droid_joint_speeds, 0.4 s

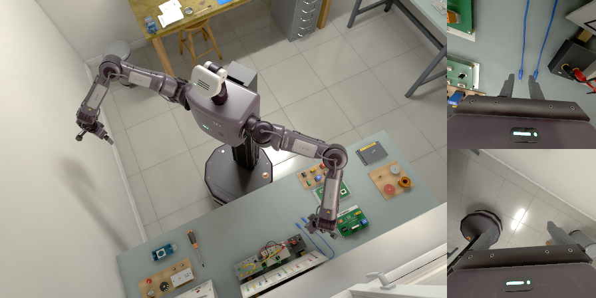R joints -32 129 -19 86 -33 36 111, 403 -591 212, 0 0 -100, 0 -100 0, 110. L joints 76 104 -116 86 -59 16 145, 195 584 70, -7 -20 -98, 96 -29 0, 30. Torso joints 778. Base. Camera 585 482 1729, -28 -28 -92, -54 84 -9

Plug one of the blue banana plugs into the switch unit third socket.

[-0.01, 0.00, 0.00, 0.00, 0.00, 0.00, 0.00, 0.00, -0.23, -0.63, -0.35, -0.74, 0.03, 1.03, -0.21, 0.76, 0.000, 0.000, 0.000, 0.000]
